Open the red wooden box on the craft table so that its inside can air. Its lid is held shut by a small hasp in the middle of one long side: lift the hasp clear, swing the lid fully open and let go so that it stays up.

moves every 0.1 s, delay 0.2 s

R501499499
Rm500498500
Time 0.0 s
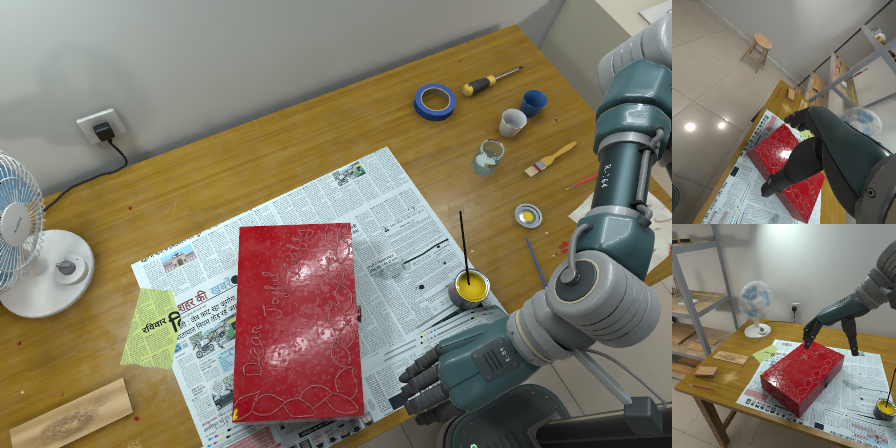C564 R539655268501600500410501456096t515488623i521606624m504606625r487607622l472604602e597607353

Ri498500500m500481499r500489501l500498501
R501500498i496500500m500456485r500458494l502476507
Ri495500500m502445462r502437467l506446496
Rm502458456r503449447l507439468
Ri498500500m502482468r502476456l505460455
Rr501496479l501489465
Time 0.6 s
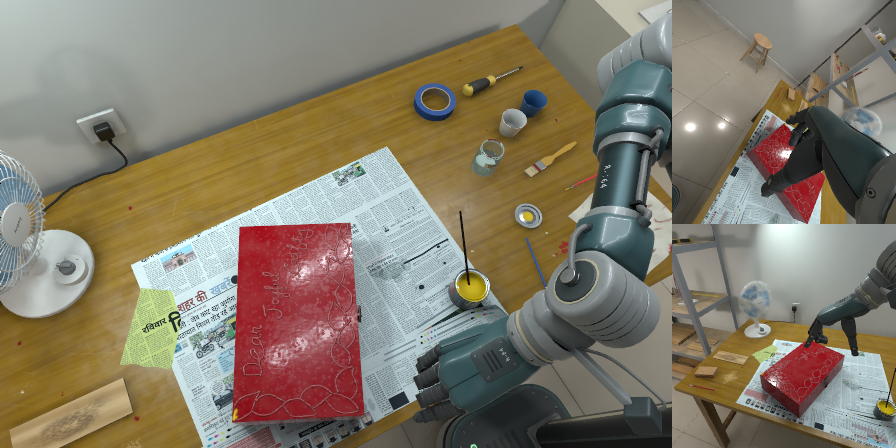C564 R539655268501600500410501456073t515488623i516605624m505548591r489543591l477550598e597607353

Rm500499494l500501483
Rm500500496r500500498l500501494
R501497499r500501496l501500496
R501490499e503489500
R501481499r500500498e503480500
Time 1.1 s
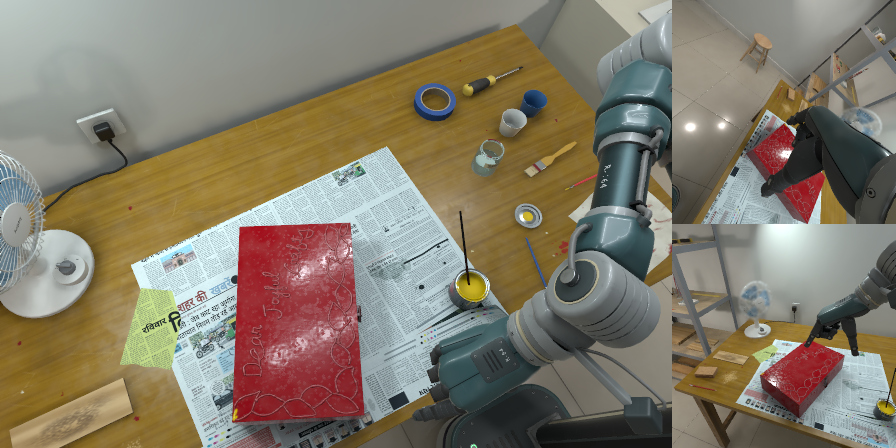C564 R539655268501600500410501456072t515488623i516605624m506544575r490540569l478539560e597607353

R501474498r500500499e503475500
R501474498e503478500
R501479499e503481501
R501480499e503479501
R501480499e503477501
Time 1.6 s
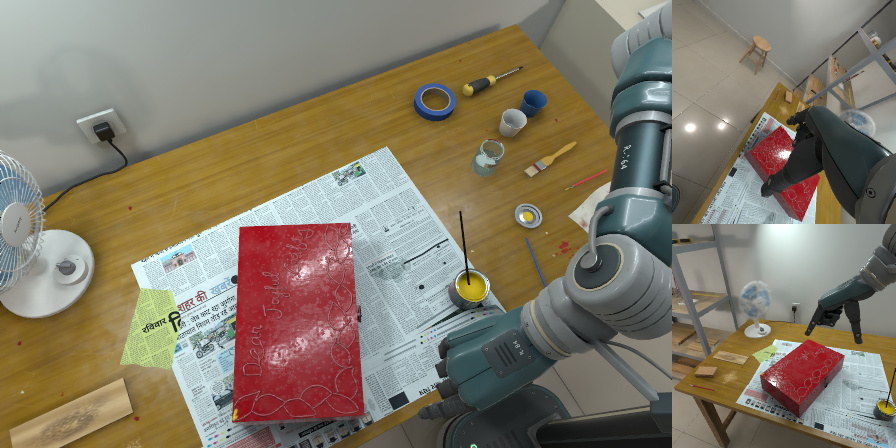C564 R539644268501600500410501456072t515488623i516605624m506544575r490540566l479539559e597598353

R501483499e503475500
Re503483500
hold
hold
hold
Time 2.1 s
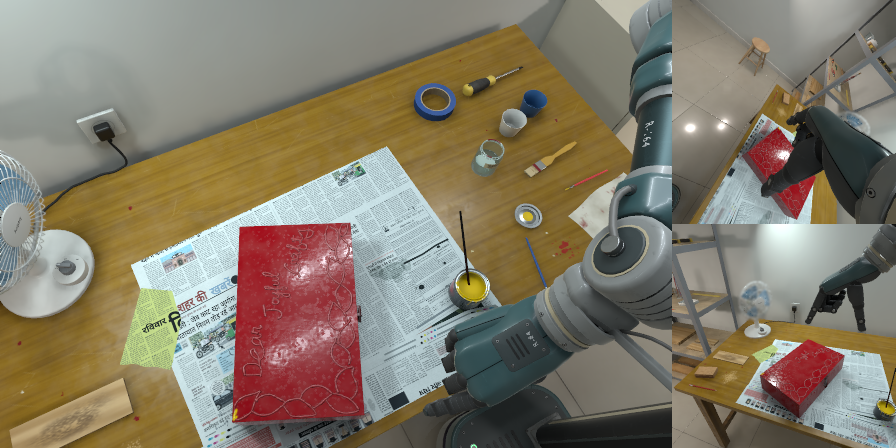C564 R539638268501600500410501456072t515488623i516605624m506544575r490540566l479539559e597589353

hold
hold
R500499497
R497500496499501501500
R491502495498503501500
R485505493497505501500e488505497
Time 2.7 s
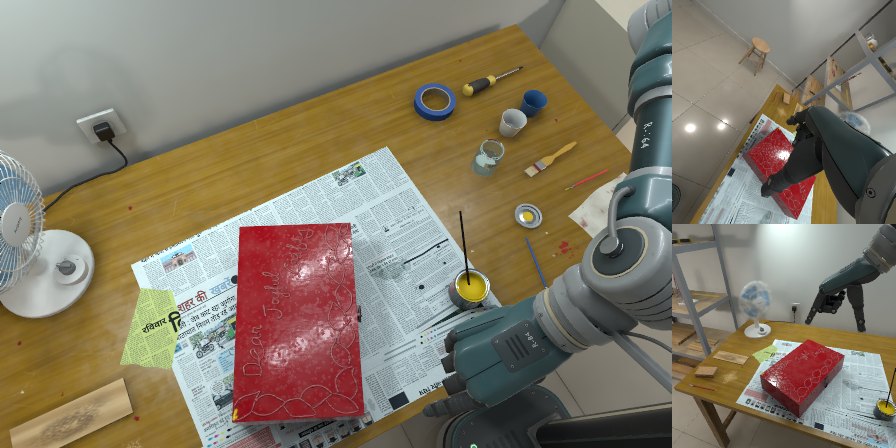C564 R538638267501600500410500457072t515488623i516605624m506544575r490540566l479539559e596590353

R480507490496507501500e482507496
R476509488494509502500e479512495
R472512486492512502500e476519495
R469516485490514502500e475522493
R466519485488516502500e476528493
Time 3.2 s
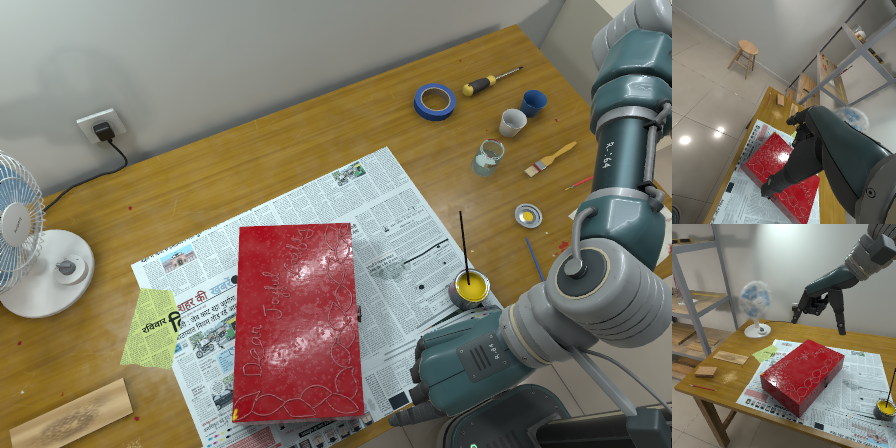C564 R527642263498600491405495470072t515488623i516605624m506544575r490540566l479539559e586597351

R464523486486518502500
R464528488484521502500
R465534492483523501500e486545489
R467539497482526501500e493552490
R470546506481529501500e502556490
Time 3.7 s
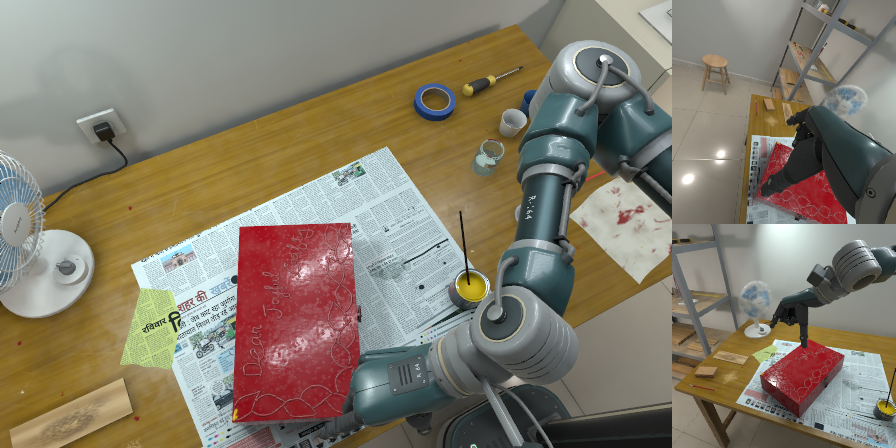C564 R508656256489595469401490504072t515488623i516606624m506544575r490540566l479539559e574616346

R474551514481531502500e511555491
R480556523482532501500e520555492
R488560532484533501500e528554492
R497563541486534502500
R506564548489534503500
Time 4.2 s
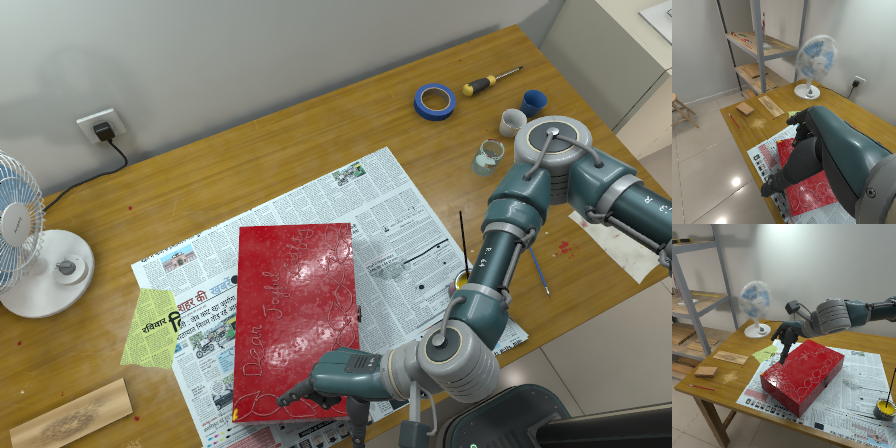C564 R495682264466582453418498557072t515488623i516606624m506544575r490540566l479539559e580645341

R516562553491533503500
R525559556494532504500
R532554557497530504500e550527493
R537548555499526504500e547518494
R538540551500523504500e544512495
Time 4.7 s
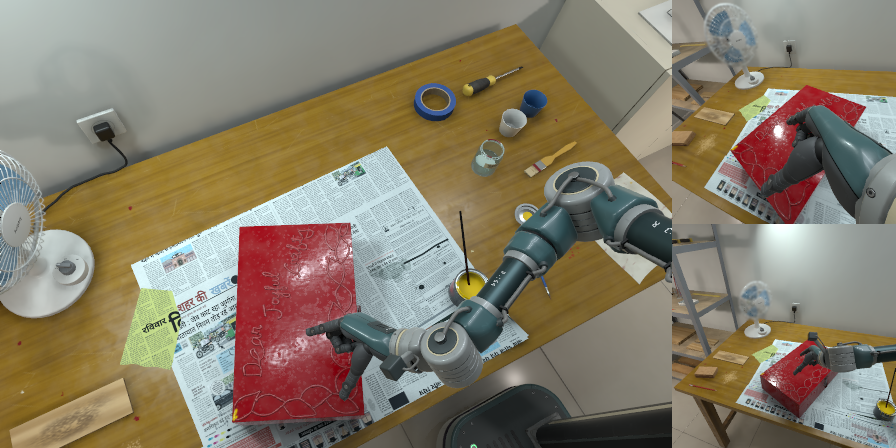C564 R503713292439573469460505592072t515488623i516606624m506544575r490540566l479539559e604664337

R538533546501520504500e540510495
R536525539502516504500e534506495
R531519531503512503500e528503496
R523513523503509502500e520502497
R515508514502506501500
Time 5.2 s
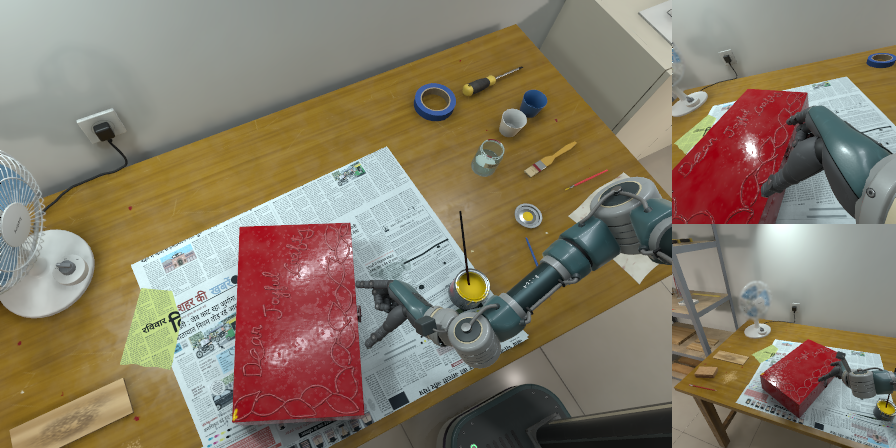C564 R521728315428569492490502599072t515488623i516606624m506544575r490540566l479539559e623668334

R507503506
R502500501500501500500
hold
hold
hold
hold
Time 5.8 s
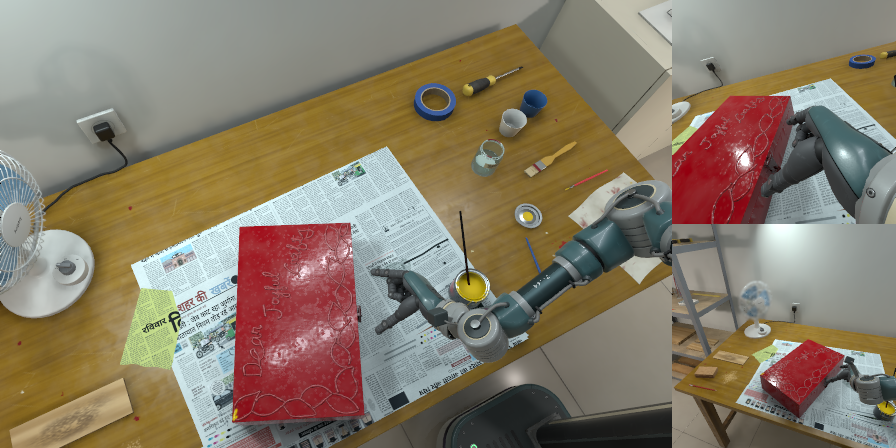C564 R525730319427568497495500600072t515488623i516606624m506544575r490540566l479539559e627669334

hold
R500499498
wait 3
R499512498t500504501i500497501e505511488
R497524498t500509501i500491501e510522475
R497530497500499500500t500511501i500489501e510525469
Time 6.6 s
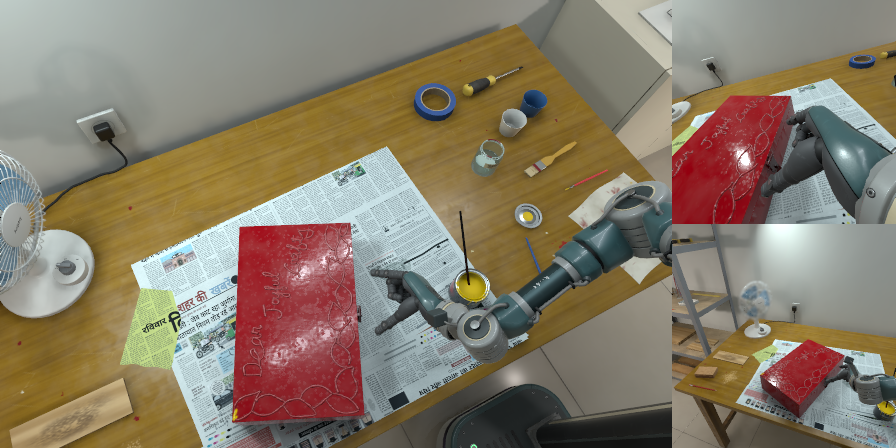C564 R525731319427568496495500600071t515489623i516605624m506544575r490540566l479539559e627670332

R497528497t500512500i500488500e507521471
R497527497t500511495i500488491e504518473
R497525498t500512489i500487485e502517474
R498522498t500512483i500489484e502515475
R498518498t501509486i501490490e502513476
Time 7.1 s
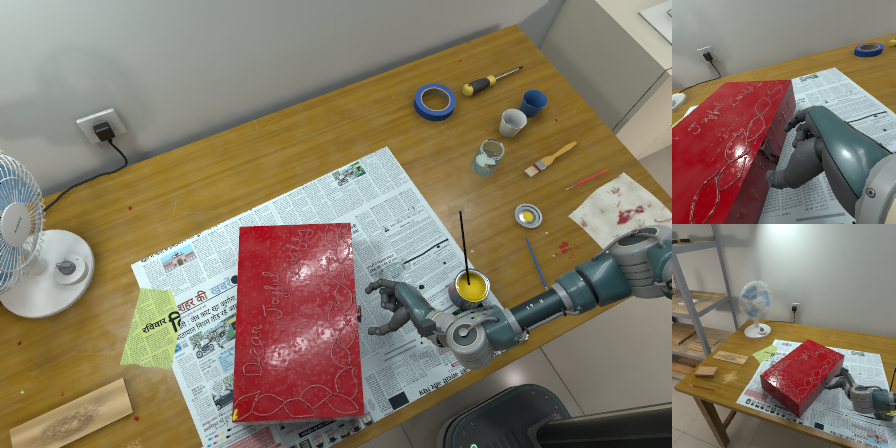C564 R523746318427568495494500600041t515508620i516583617m506544575r490540566l479539559e631681317

R499514498t501511492i501489496e500510481
R499511499t501510497i501491499e499507485
R499508499t500505499e499506488
R500506499t500501500e500505490
Re500503495
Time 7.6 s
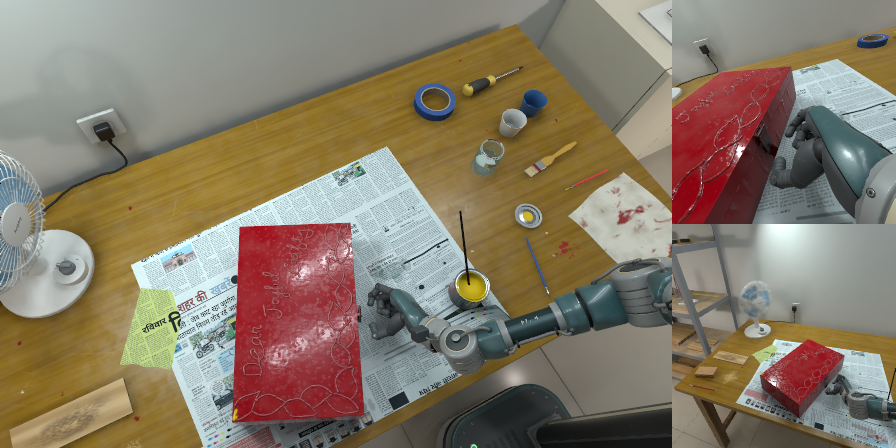C564 R522753317427568495494500600018t517523606i517569607m506544575r490540566l479539559e631686308

Rt500501500
Rt500500499i500499500
Rt500503499i500496499m500500498r500500498l500500499
Rt500501500i500500501m500495500r500500499l500500501
Ri500501501m500500505l500500501
Rm500502507r500500501
Ri500501500m500503508
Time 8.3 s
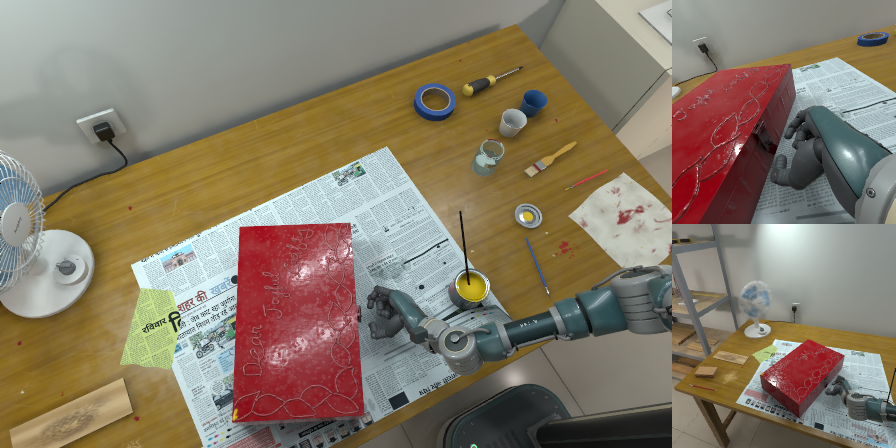C564 R522754317427568495494500600014t517525606i517567608m506541574r490540565l479539559e631687306

Rm499503508
Rm499503507
Rm500502506
Rm500501505
Rm500500504
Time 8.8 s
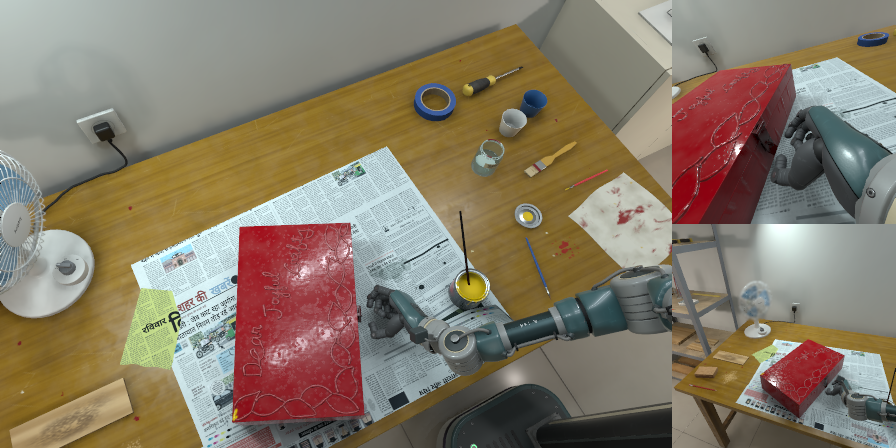C564 R522754317427568495494500600018t517524606i517569608m505545586r490540566l479539560e631687306

Rm500500504
Rm500500504
Rm500500504
Rm500500504
R500501500502500500500m500500504
R499503502507500498500m500500504
R498506504513502497500m500500504
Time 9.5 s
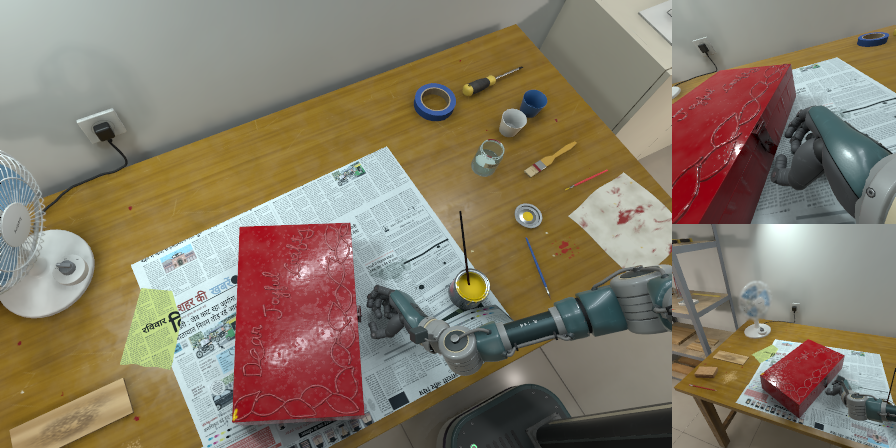C564 R522754317427568496494499600018t517524606i517569608m506545596r490540566l479539560e631687306

R497508505517504496500m500501504
R495508504518505496500m500501504
R494507502518505495500m499501504
R493506501517505496500m499501504
R492505499514504496500m500501504
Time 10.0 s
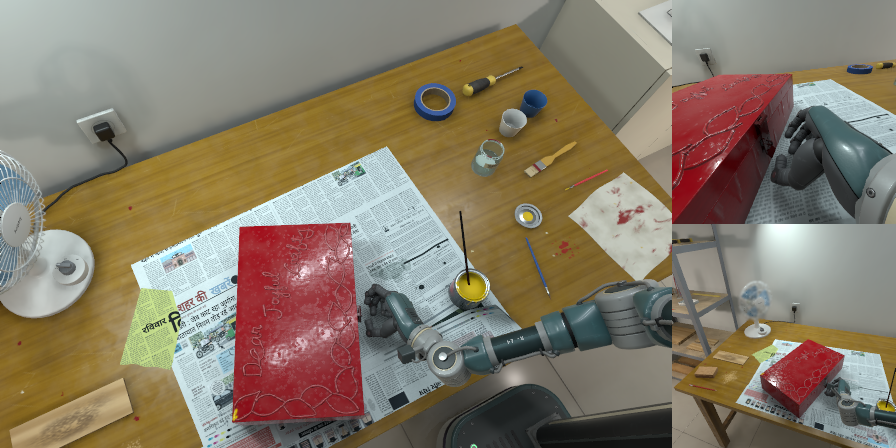C564 R520758321432571519498473596018t517524606i517569608m505546603r490540566l479539560e622691299

R491503499511504497500m500501504
R493501499m500501504
R495499499502501500500m500501504
R498497500m500501504
R499496500m500502504
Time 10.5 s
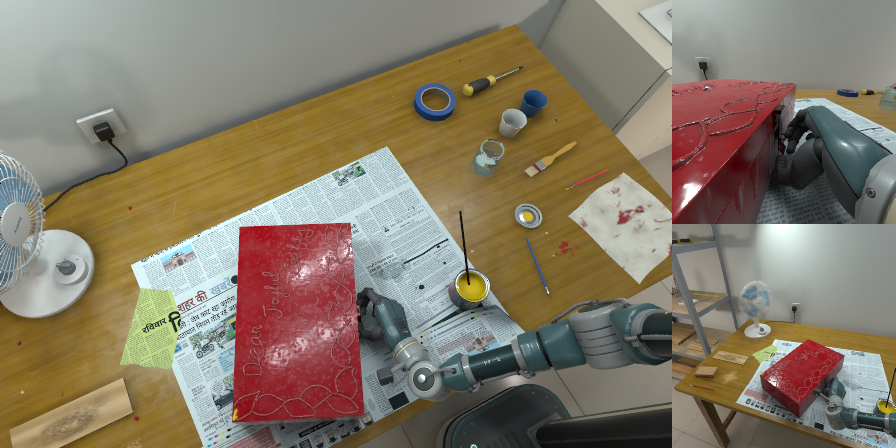C564 R516759321437570534502458591019t516524606i518568608m505548609r490540566l479539560e613692293

R500495500m500502504
R500494500500499500500m500502504
R501495500500493500500m500502504
R502497501500487500500m500502504
R504497501500483501500t502501500m500503504
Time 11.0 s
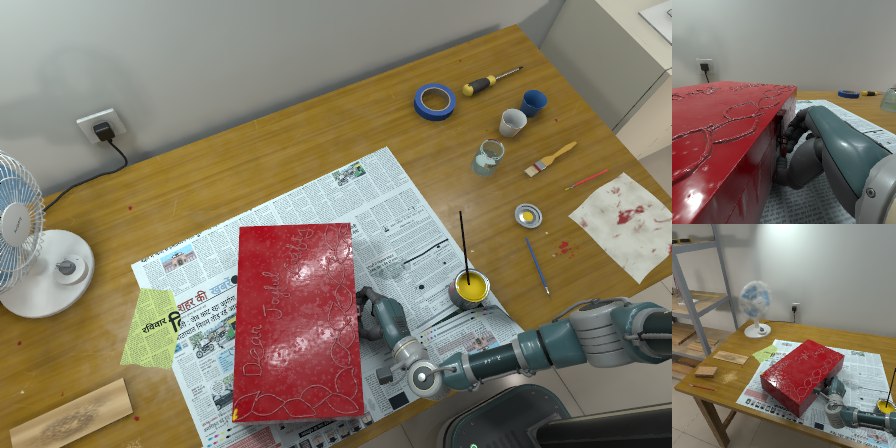C564 R515758321435570531498458591020t515524606i518568608m505550616r490540566l479539560e615692295

R504496500500481501500m500503504
R504496500501481500500m500503504
R504496500500483500500t500502499m500503504
R503496499500489500500m500504503
R502497499500495500500m500504503
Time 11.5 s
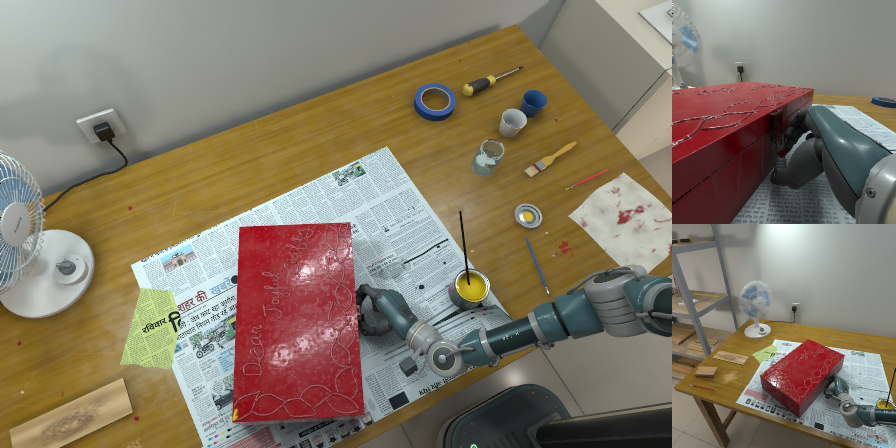C564 R517757321429570511471457586023t517523608i517569608m504554622r490540566l479539560e622687308

R501499499i500499499
hold
R500500499500501500500
R499503500499507500500m500503502
R498506500499513500500m499504503
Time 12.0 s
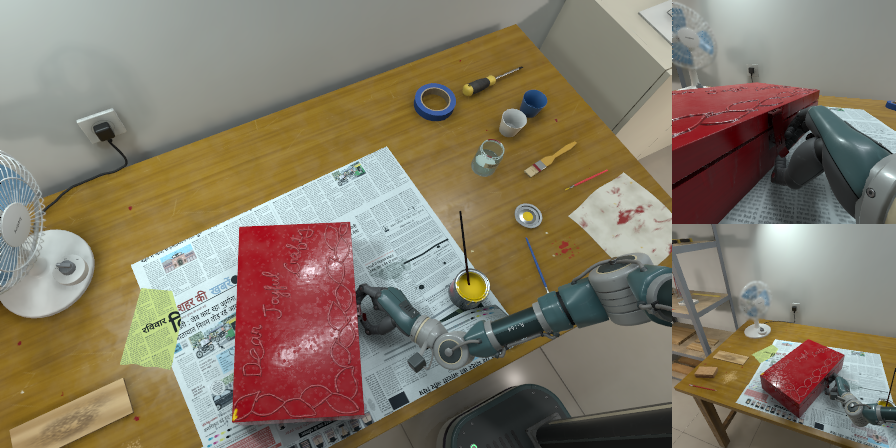C564 R517757320429569508468457585023t517524607i518568607m504557624r490540566l479539560e623686310

R498506499500518500500m499505503
R497503498500520500500m499506504
R497501498500519500500m500507503
R497499499500516499500m501506502
R498496500500510499500m502505501
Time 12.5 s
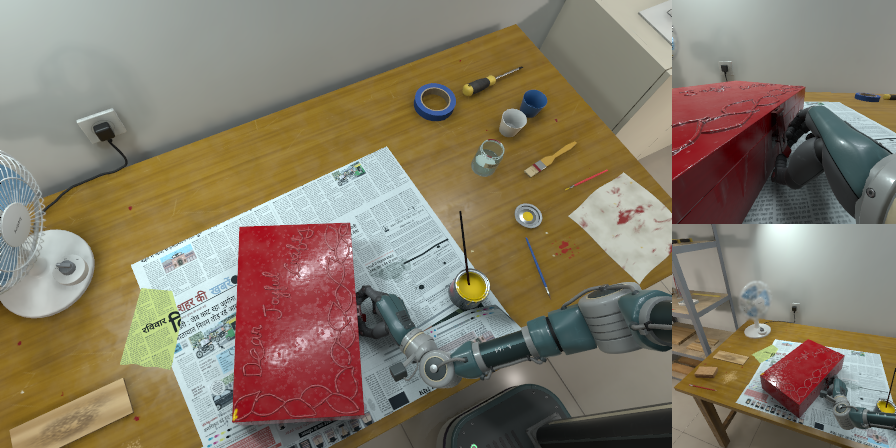C564 R516758321433569528494457590023t517525606i518568607m503559627r490540566l479539560e616691297

R499493500m503502499
R499491500m503500498
R500492500500499501500m502497497
R500494500500496501500m500495497
R501496500500492500500m499495499
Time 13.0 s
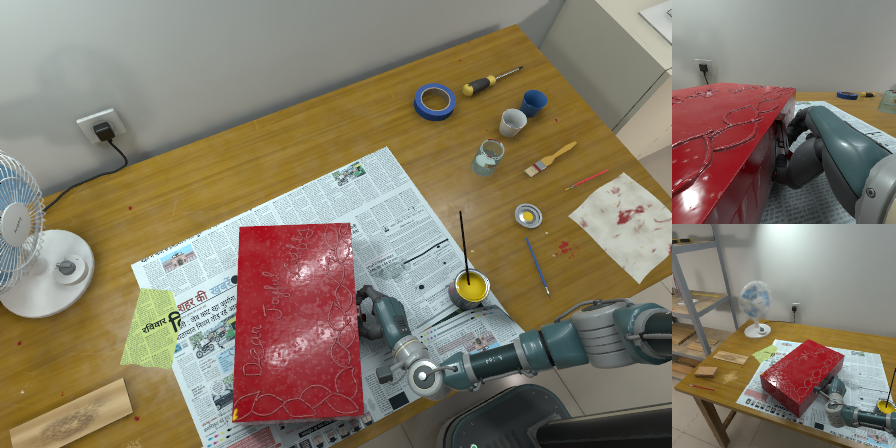C564 R516756321437570534501458591023t516525606i518568607m505560624r490540566l479539560e615692294

R502497501500487500500m498496501e511493523
R503497501500484501500m498496501
R503497500500482501500m499499502
R504498499500481500500m500503503
R504497499500482500500
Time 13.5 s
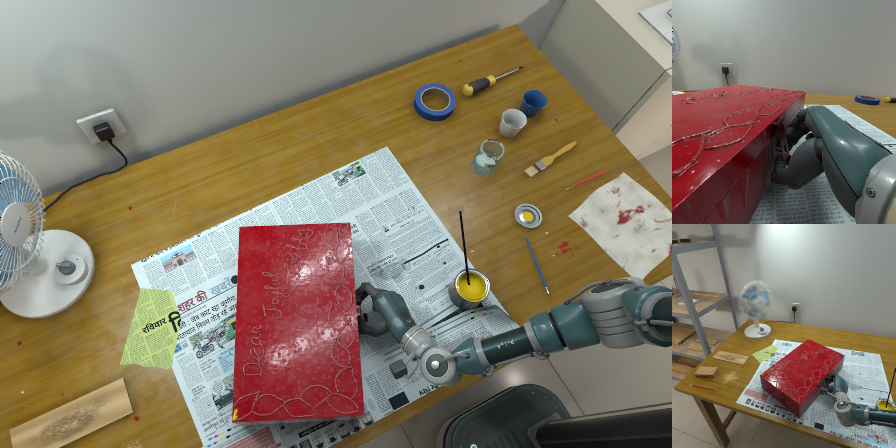C564 R516755321430569519482458589021t517524607i518568607m503554624r490540566l479539560e621689304

R503497499500485500500
R502498499500491500500
hold
hold
R499498498500506501500
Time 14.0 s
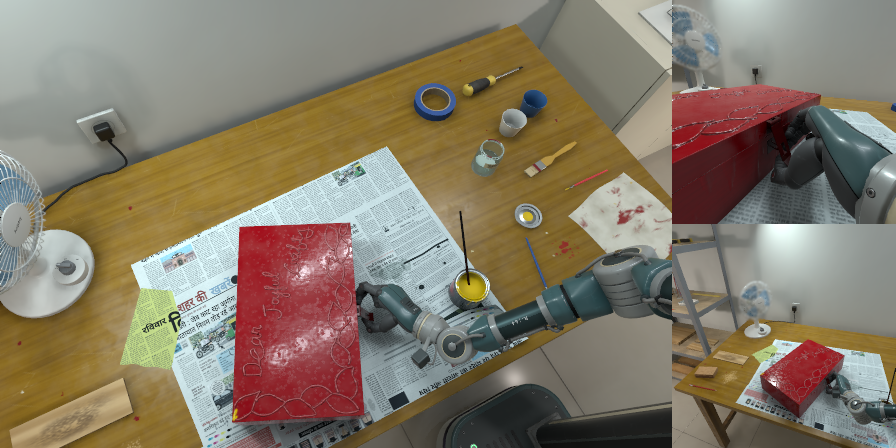C564 R517755320429570504464458583022t517525607i518568607m503556626r490540566l479539560e625684313

R498498498500513500500
R498497497500513500500
R498497498500509500500m502506499
R499497499500503500500m502507500
R500497501500498500500m502507499
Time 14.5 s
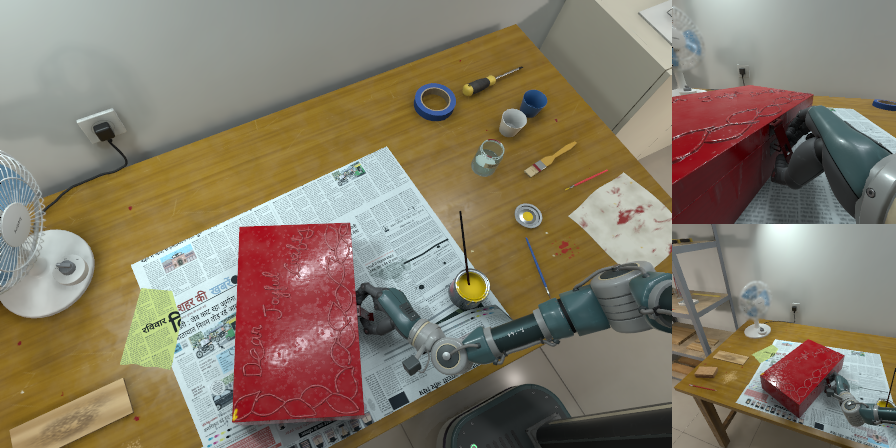C564 R517754320430569515477458588022t517525606i518568607m503556626r490540566l479539560e623688306

R501497502500492500500m502507500
R502497502501487501500m502507501
R503497502501484501500m501506503
R504496501500483500500m500501502
R504495500500483500500m499497501e502482530
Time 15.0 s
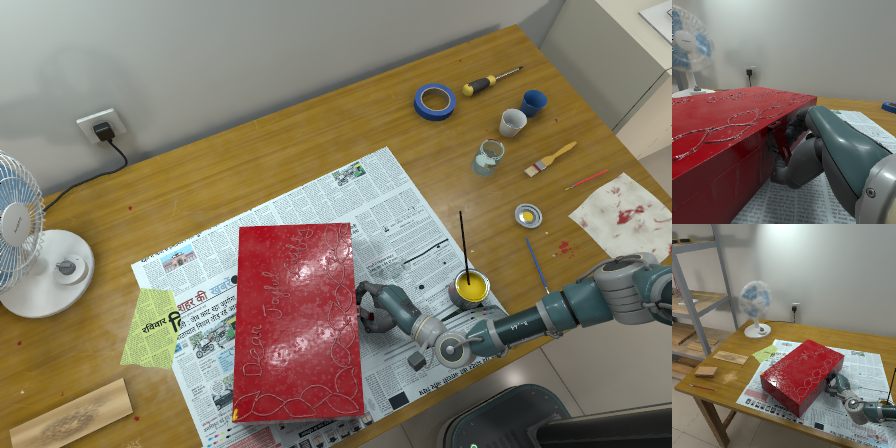C564 R517753321428569505465457583025t518525607i518569607m505560623r490540566l479539560e626684313

R503495500500485500500m499495501
R502496501500490500500m499496501
Rm500500501
R501499499
hold
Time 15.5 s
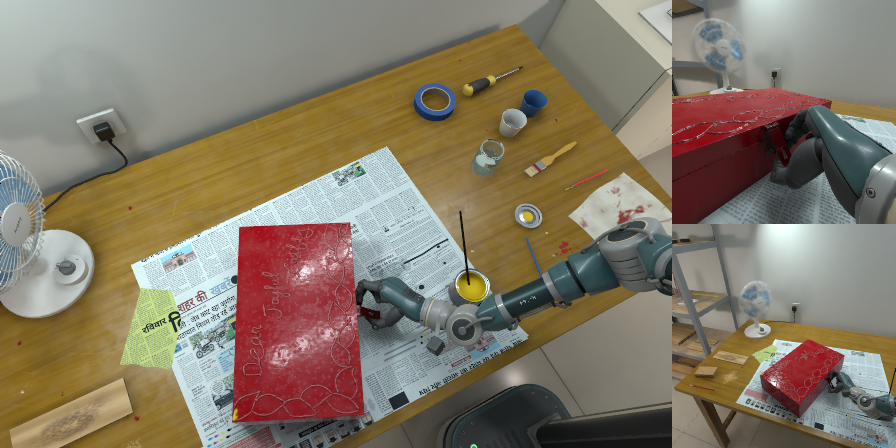C564 R519751320429569491449458575022t518524607i517567607m503556626r490540566l479539560e627678323

R501498499
R501490500500501501500
R501480501500503502500
R500465501500504502500
R499454501500504503500m500501500e512489512
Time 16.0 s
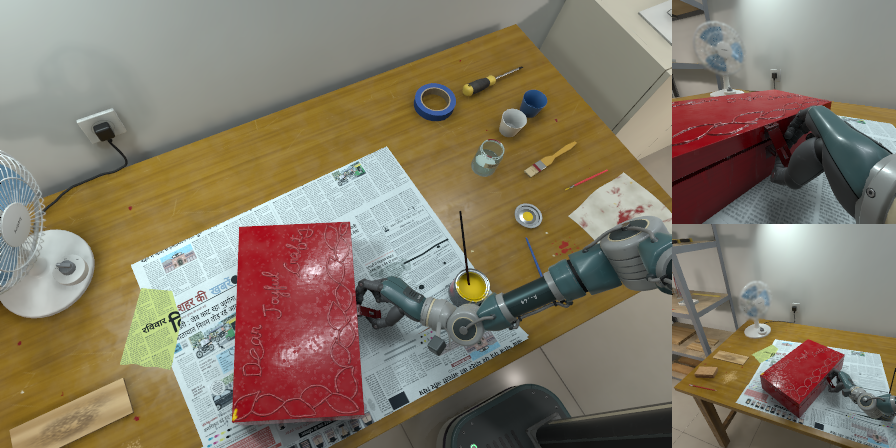C564 R518748320427568492451457576023t517525607i518568607m504557626r490540566l479539560e628678323

R496448500500502504500e509486516
R492448500501500504500e504485517
R487449499504497505500e498484518
R484450497507494505500
R481452496509493505500
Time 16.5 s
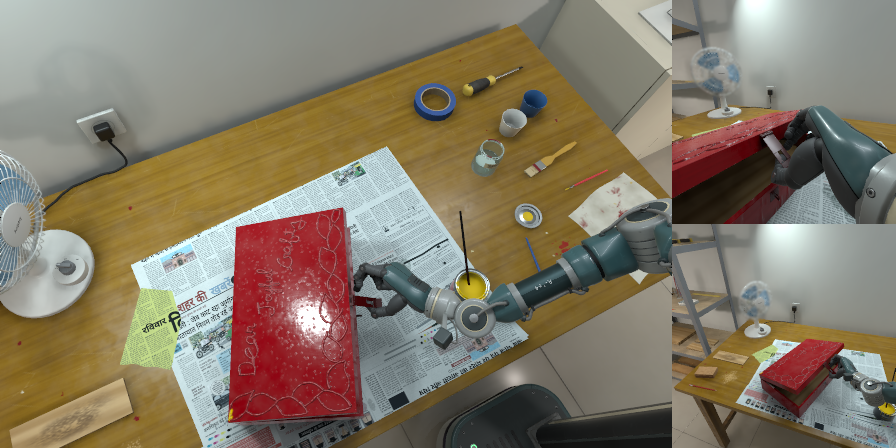C564 R514723321423564495456452576023t517524607i518568607m503557626r490540566l479539560e632671330

R478453496509492505500e485485518
R475456495509492505500e480484517
R472458494510492504500e476484516
R472463493512491503500e475483515
R473468493514490502500e474481516
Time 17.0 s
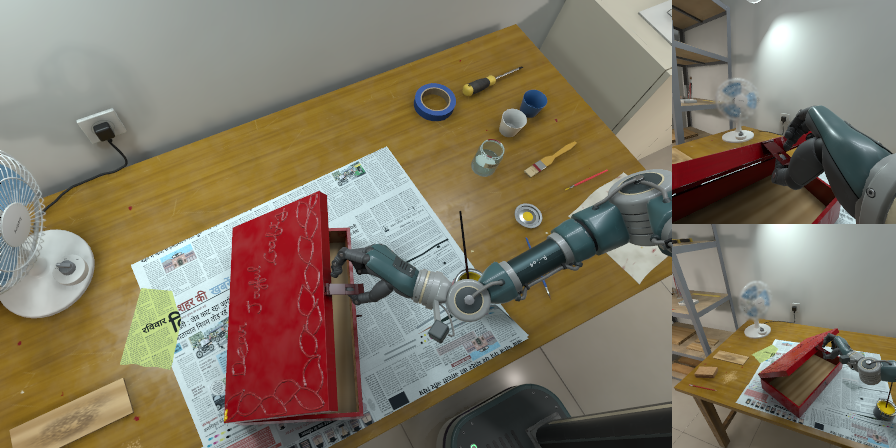C564 R501701319419558495451438561023t516524607i518568607m503557626r490540566l479539560e624664338

R474472494516489501500e473478516
R472474493516489500500e472477515
R471476493516489500500e470478512
R470477493516489501500e470478509
R469480493516488501500e470479506
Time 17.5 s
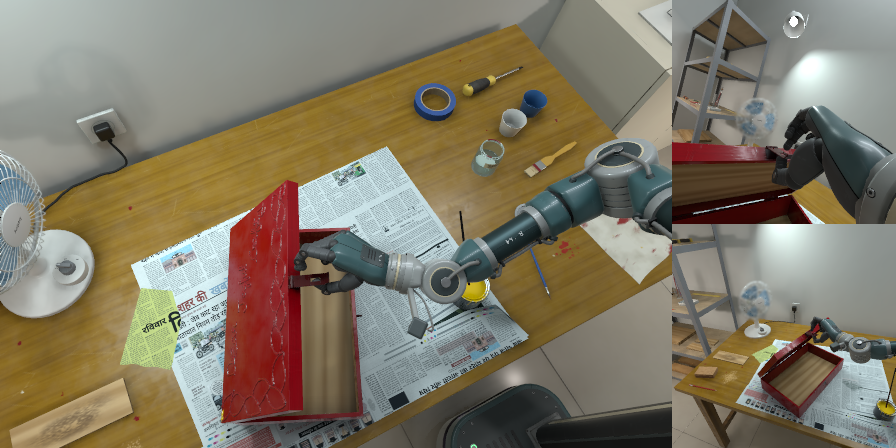C564 R487687316419558495443424532023t516525607i518568607m503557626r490540566l479539560e610653346

R468482493516488500500e469480504
R468485492515489498500e467479502
R467486492513490496500e465478500
R465488493509494495500e464480496
R464490495504498494500
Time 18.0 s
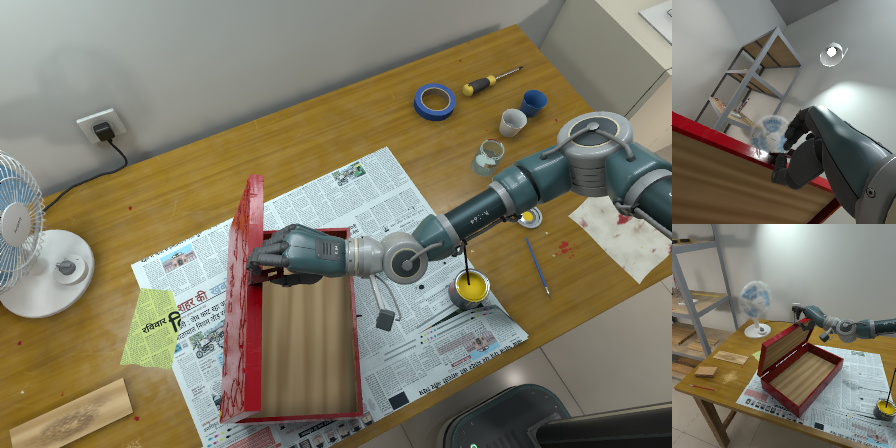C564 R469679313421562494438421499023t516525607i518568607m503557626r490540566l479539560e594642348

R465492495501500493500
R468494496500500494500
R471496496500500494500
R472497496500500495500
R473498496501500495500m501500499
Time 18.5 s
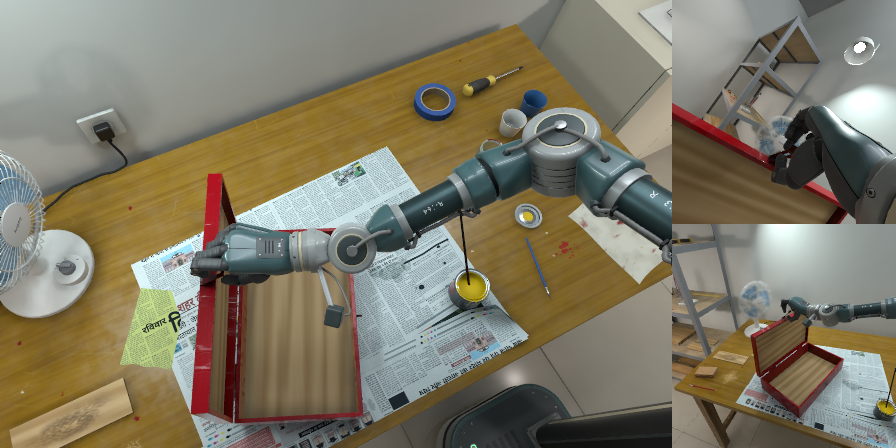C564 R452677312429570495430428495023t517525606i518568607m503559626r490540566l479539560e578638342

R475500496501500495500
R478500497500500496500m501500498
R480500497500500497500m501499498
R483501497500500497500m501498498
R484502497500500497500m501498499
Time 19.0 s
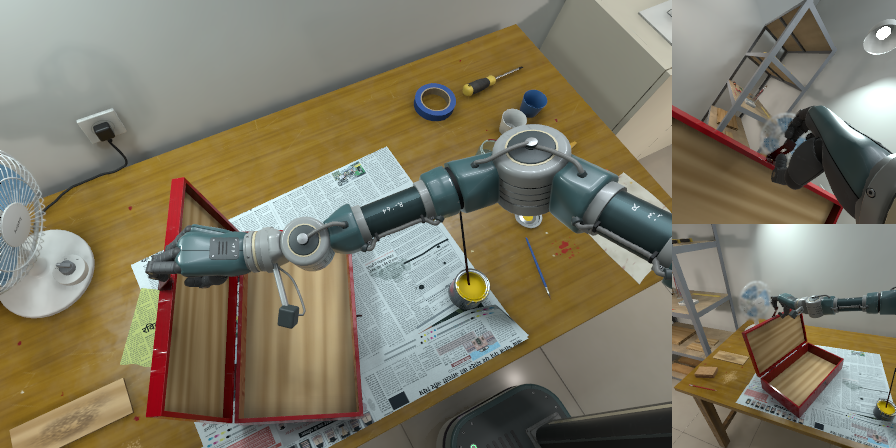C564 R438678311434575496425434495023t517525606i518568607m504559624r490540566l479539560e566637335

R487502497500500497500m500498501
R490501497m500500502
R495500498501500499500m500501501
Rm500501500
hold
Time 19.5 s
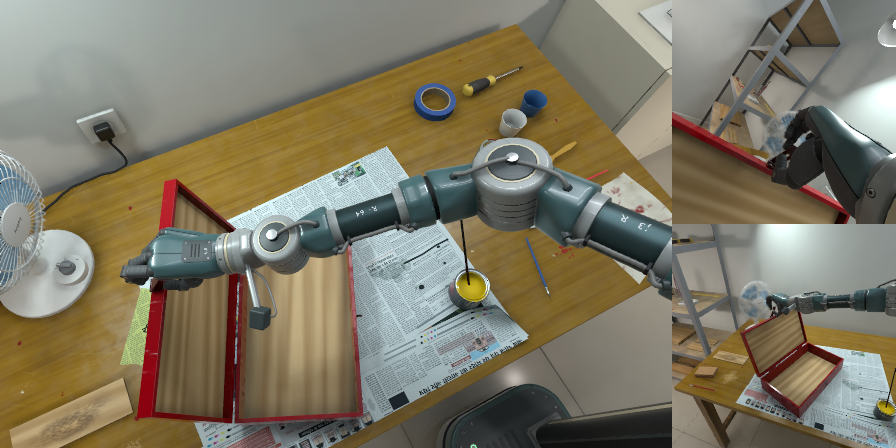C564 R432679310438578496422437495022t517525606i518568607m504557625r490540566l479539560e559636329

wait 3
R502498499
R503498500
hold
R503498500
R502498499
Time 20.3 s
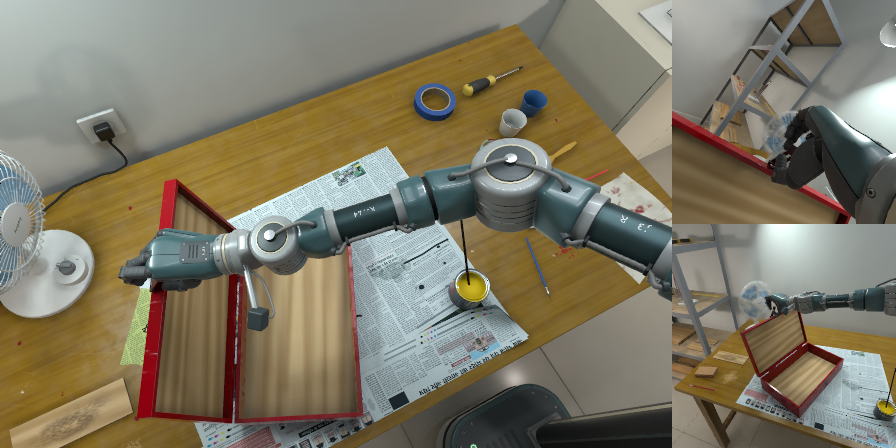C564 R432679310438578496422437494022t517525606i518568607m504558625r490540566l479539560e559635329

hold
R504489499t499495500i498506500m501483474
R509472499t498491502i498511502m502485452
R517460501t499487508i497516510m502493458
R525459502t499485515i498517518m501502474
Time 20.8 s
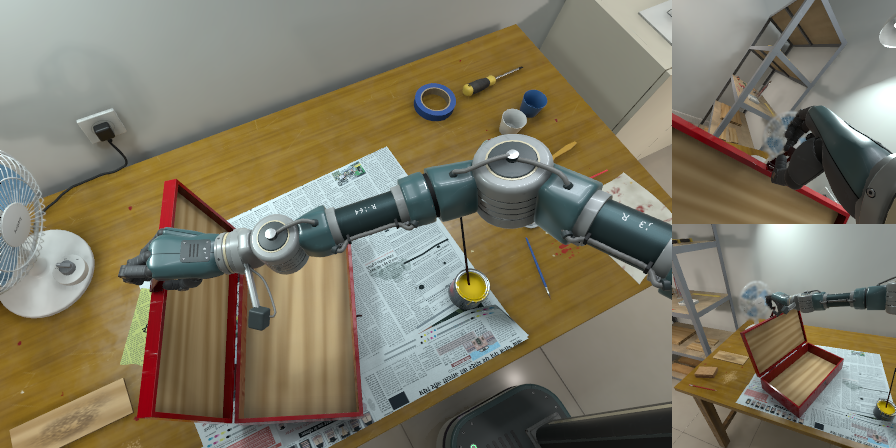C564 R433674310438578496422437494022t516521607i517573608m505542600r490540566l479539560e560631332

R535467502t500485515m500501492
R544475502t500490510
R552484503t500496503i501500501
R555489503
R552495503e531465518
